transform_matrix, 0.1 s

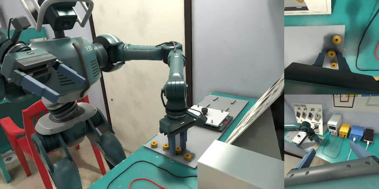R 395 -195 1112, 70 40 -59, 52 -85 4, 110. L 511 75 824, 0 0 -100, -26 -97 0, 37. Base. Camera 810 -392 1234, -64 68 -35, 75 65 -10
right matrix: 0.489 0.524 0.697 0.395 0.336 -0.851 0.404 -0.195 0.805 0.037 -0.592 1.112; gripper: 0.110
left matrix: 0.966 -0.258 -0.004 0.511 -0.258 -0.966 -0.003 0.075 -0.003 0.004 -1.000 0.824; gripper: 0.037
base: 0.000 0.000 0.000

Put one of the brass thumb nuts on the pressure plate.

left gripper: 0.015
